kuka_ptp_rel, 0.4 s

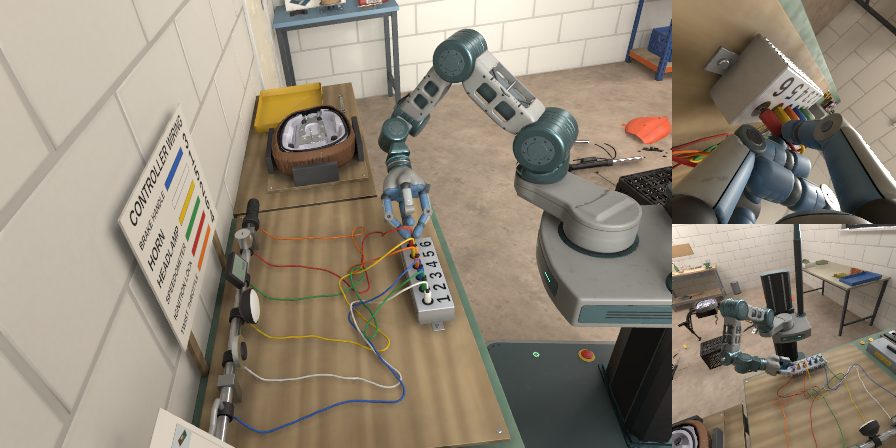R joints 53 -24 43 109 -72 46 -81, 458 -16 83, -15 84 -52, -10 51 85, 0, tips 0 19 132, 10 0 158, 0 -19 97, -10 0 158. Torso joints 541. Base. Camera 439 866 790, 17 -78 -60, -98 -12 -12

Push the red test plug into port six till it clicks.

PTP_REL {A1 0.10, A2 -0.09, A3 0.42, A4 -0.02, A5 0.40, A6 -0.12, A7 -0.57}
SET_index({index_x -8.8, index_y 0.0, index_z -4.8})
SET_ring({ring_x 7.8, ring_y 0.0, ring_z -5.3})
